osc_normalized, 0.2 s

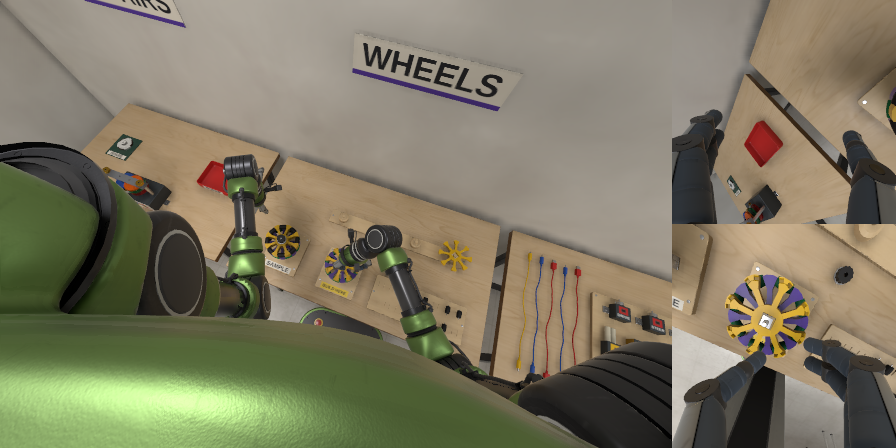R 324 30 169, 0 1 -100, 45 -89 -1, 41, tips 0 -28 145, 12 30 147, -12 30 147. L 488 404 217, 51 23 -83, -75 -34 -56, 126, tips 0 75 145, 12 -74 147, -12 -74 147. Base. Camera 90 17 1034, 39 11 -91, 27 -96 0

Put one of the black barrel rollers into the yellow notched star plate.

[-0.041, -0.137, -0.055, 0.005, -0.001, 0.349, 0.62, 0.000, 0.016, 0.000, 0.000, -0.021, 0.000, 0.000, -0.021, 0.000, 0.000, 0.000, 0.000, 0.000, 0.000, 0.000, -1.00, 0.000, 0.000, 0.000, 0.000, 0.000, 0.000, 0.000, 0.000, 0.000, 0.000, 0.000, 0.000]
